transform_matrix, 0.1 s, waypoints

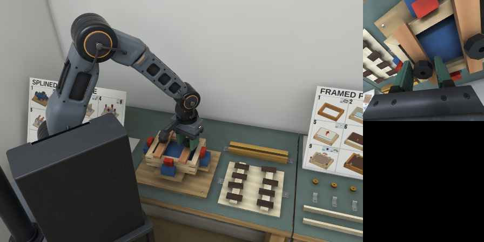R 9 -384 141, 0 0 -100, 93 37 0, 43. Base. Camera -705 49 882, 68 -40 -61, -53 -85 -4
matrix: -0.375 0.927 -0.002 0.009 0.927 0.375 0.003 -0.384 0.003 -0.001 -1.000 0.141; gripper: 0.043
base: 0.000 0.000 0.000

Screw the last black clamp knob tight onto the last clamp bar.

matrix: -0.967 0.256 -0.004 0.009 0.256 0.967 0.000 -0.386 0.003 -0.001 -1.000 0.140
base: 0.000 0.000 -0.001
